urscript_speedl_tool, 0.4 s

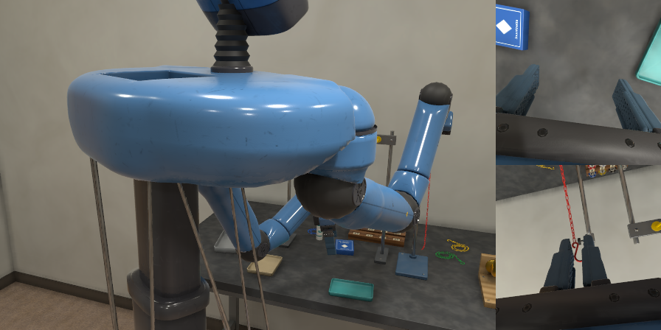R 536 268 1308, 30 62 73, -92 0 38, 15. L 283 644 1408, 21 97 13, -19 17 -97, 94. Base. Camera 742, 0 26 97, 100 0 0

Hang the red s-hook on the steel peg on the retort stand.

speedl(in_tool([0.038, 0.036, 0.093, -0.02, 0.00, -0.01]), a=5) # right
rq_move(220) # right
speedl(in_tool([0.000, 0.000, 0.000, 0.00, 0.00, 0.00]), a=5) # left
rq_move(0) # left
set_base([0.000, 0.000, 0.000])
